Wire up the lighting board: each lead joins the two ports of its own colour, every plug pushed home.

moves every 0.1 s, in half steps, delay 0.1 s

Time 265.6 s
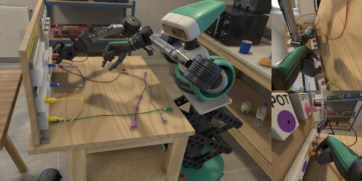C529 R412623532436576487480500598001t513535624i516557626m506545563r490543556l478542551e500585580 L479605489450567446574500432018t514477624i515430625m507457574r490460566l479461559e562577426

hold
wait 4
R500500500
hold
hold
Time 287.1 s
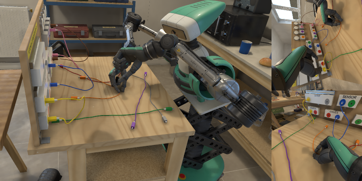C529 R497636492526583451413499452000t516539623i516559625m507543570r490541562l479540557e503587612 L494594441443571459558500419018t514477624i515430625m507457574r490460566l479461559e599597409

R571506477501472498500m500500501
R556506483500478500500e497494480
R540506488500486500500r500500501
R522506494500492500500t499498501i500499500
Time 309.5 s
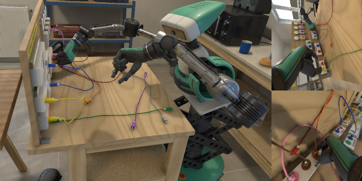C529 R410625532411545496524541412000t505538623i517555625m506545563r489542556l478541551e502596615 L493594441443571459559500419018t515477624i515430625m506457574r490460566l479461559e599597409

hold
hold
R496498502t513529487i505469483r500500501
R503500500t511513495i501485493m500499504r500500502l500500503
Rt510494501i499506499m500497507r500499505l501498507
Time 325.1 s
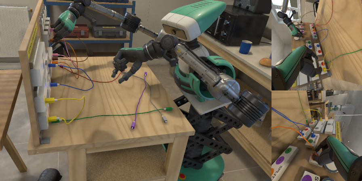C529 R419586506430568479529500404002t516534624i516556626m507545562r490543556l478542551e501582590 L494594441442571459559500419018t515477624i515430625m506457574r490460566l479461559e599597409

hold
Rt500516495i503482492
hold
hold
R488504503t502526490i505474487m500500501r500500501l500500501
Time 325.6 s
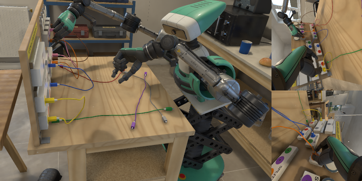C529 R419586506430568479529500404002t516533624i516556625m507545562r490543556l478542551e501582590 L494594441442571459559500419018t515477624i515430625m506457574r490460566l479461559e599597409

R484506505t503534484i507468481
R479506504t503535483i507468481
R478508503r500500499l501500500
R475510503m500500499
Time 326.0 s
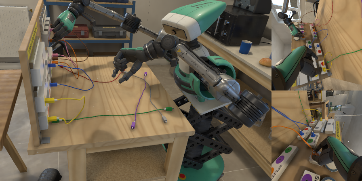C529 R418586507430568479529500404001t516534624i517555625m507545563r490543557l478542552e501583589 L494594441442570459559500419018t515477624i515430625m506457574r490460566l479461559e599597409

R474512505
R478510506
hold
hold
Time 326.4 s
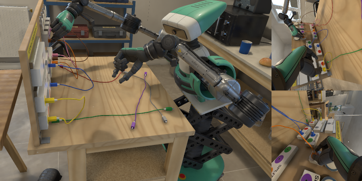C529 R417586506430568478529500404001t516535624i516556625m507545563r490543556l478542551e500583587 L494594441442570459559500419018t515477624i515430625m506457574r490460566l479461559e599597409

hold
R490506503t501518494i503482493 L498512496502492497500
R499500502t500499500i500499500 L506526492504484495500
R500500500i500501500 L517544485506472492500
R502500501t500499500i499501500 L529558479509462489500
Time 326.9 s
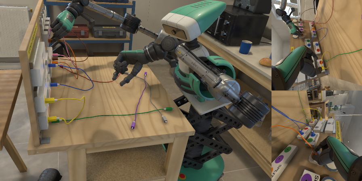C529 R417586506430568479529500404004t516533624i517558626m507545562r490543556l478542551e500583588 L496599439449573455567500425018t515477624i515430625m506457574r490460566l479461559e601599409

R508494503t500499499i500501499 L537568475511454489500
R519486507t500498499i499502499e506486522 L541572473513450490500
R540474511t500492500i499509499m500499504r500499504l500498502 L540572471515448491500
R559466518t499491501i499513500l500499503 L539572472515448491500
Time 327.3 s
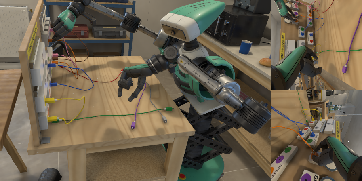C529 R420584507430568479528500404006t516531623i516560625m507545562r490543556l478542551e501582590 L503611435468579449585501448018t515477624i515430625m506457574r490460566l479461559e605603409

R577464522t499493501i499510500m499499508r500498507l501498505 L533568477513452493500
R587470524i500504501l500499503e524478574 L525564484512458494500
R594476525m499500506r500500504e528478572 L513550490511468496500
R593480524i500499500m500499503r500500502l500500502e529486568 L506534495507480498500
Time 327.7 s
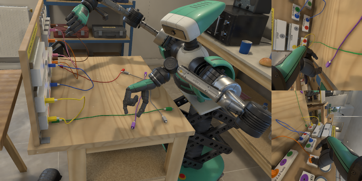C529 R438577512429567479528500404019t515523624i515571626m506544571r490541563l478540556e506576607 L510626430489586450598501479018t515477624i515430625m506457574r490460566l479461559e609607409

R574488519m500500502r500500502e522494550 L501518498504490498500
R550492514m500500502e516496532
R525496507r500500502l500500502e509496515
hold
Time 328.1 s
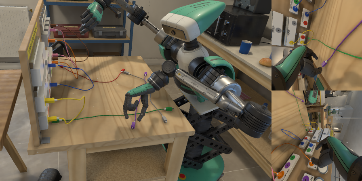C529 R449576515429567479528500404019t515523624i515570625m506543573r490541565l478540558e509575614 L510628430492587451599500484018t515477624i515430625m506457574r490460566l479461559e608607409

R501500498
Rr500499500l501499501
hold
hold
L501518498498500499500t500495500i500504500
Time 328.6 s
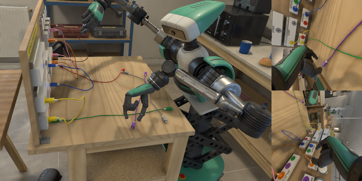C529 R449576515430568479528500404019t515523624i515570625m506543574r490540566l479539560e510575614 L510628430492587451599500484018t515477624i515430625m506457574r490460566l479461559e608607409

L501534498498498499500
L501536498i500504500
L502526501t500496500i500504500
L502514501t500496500i500504500
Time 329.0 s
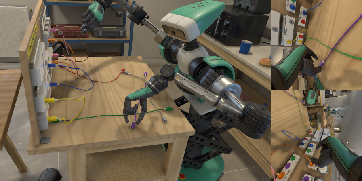C529 R449576515430568479528500404019t515523624i515570625m506543574r490540566l479539560e509575614 L510633430492586450599500484012t515472624i515433625m506457574r490460566l479461559e609608409

L500506500t500496500i500504500
Lt500496500i500505500
L500500500t500496500i500505500
Lt500496500i500505500
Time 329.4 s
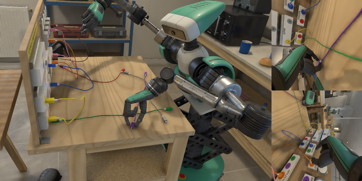C529 R449576515430568479528500404019t515523624i515570625m506543574r490540566l479539560e509575614 L510635430492586450599500484005t515468624i515438625m506457574r490460566l479461559e610609409

Lt500496500i501505500
Lt500498499i500503499
Lt501492497i501508497m500500498r500500498l500500499
Lt501487495i502514495m500500497r500500497l500500497
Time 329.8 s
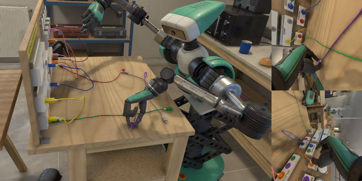C529 R449576515430568479528500404019t515523624i515570625m506543574r490540566l479539560e509575614 L510635430492586450599500484002t515466625i516441626m506457574r490460566l479461559e610609409

Lt502484495i503514495l501500497
Li503515495m500500497r500500497
L502494501500504500500m500500497r500500497l501499498
L502484501500508500500i502515494m500500497l500500498
